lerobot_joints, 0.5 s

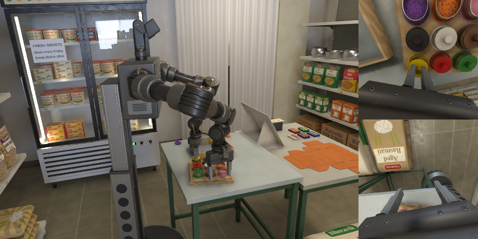R joints 92 57 -119 119 -65 -12 37, 401 -381 177, 0 0 -100, -93 -37 0, 80. L joints 74 -4 -118 107 -69 -23 5, 319 13 83, 0 0 -100, -27 -96 0, 15. Torso joints 925. Camera 255 -1410 786, -2 95 -31, 100 0 -5
{"right_j1.pos": 91.9, "right_j2.pos": 57.5, "right_j3.pos": -118.9, "right_j4.pos": 119.2, "right_j5.pos": -65.1, "right_j6.pos": -12.0, "right_j7.pos": 37.1, "right_grip.pos": 73, "left_j1.pos": 73.9, "left_j2.pos": -4.3, "left_j3.pos": -117.6, "left_j4.pos": 106.5, "left_j5.pos": -69.0, "left_j6.pos": -22.7, "left_j7.pos": 5.1, "left_grip.pos": 14, "t1.pos": 924.7}

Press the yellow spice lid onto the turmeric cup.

{"right_j1.pos": 91.8, "right_j2.pos": 57.3, "right_j3.pos": -118.9, "right_j4.pos": 118.6, "right_j5.pos": -65.1, "right_j6.pos": -11.7, "right_j7.pos": 36.8, "right_grip.pos": 73, "left_j1.pos": 70.6, "left_j2.pos": -4.0, "left_j3.pos": -119.5, "left_j4.pos": 101.6, "left_j5.pos": -66.1, "left_j6.pos": -24.3, "left_j7.pos": 0.1, "left_grip.pos": 0, "t1.pos": 924.5}
